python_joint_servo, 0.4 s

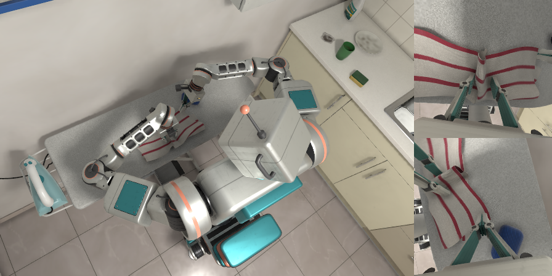R joints 90 21 -94 94 -109 82 -43, 528 1 922, -1 31 -95, 100 2 -1, 0. L joints 64 36 -67 123 -146 121 43, 428 123 905, 2 -16 -99, 6 -98 16, 43. Torso joints 288. Camera -42 426 2141, 28 -34 -90, -50 -85 17
right.servo_j([1.577, 0.371, -1.633, 1.649, -1.899, 1.433, -0.743])
right.gripper.move(0.000)
left.servo_j([1.125, 0.629, -1.162, 2.144, -2.544, 2.103, 0.744])
left.gripper.move(0.043)
torso.move(0.288)

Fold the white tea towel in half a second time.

right.servo_j([1.574, 0.369, -1.633, 1.646, -1.904, 1.427, -0.740])
left.servo_j([1.110, 0.633, -1.157, 2.141, -2.541, 2.089, 0.740])
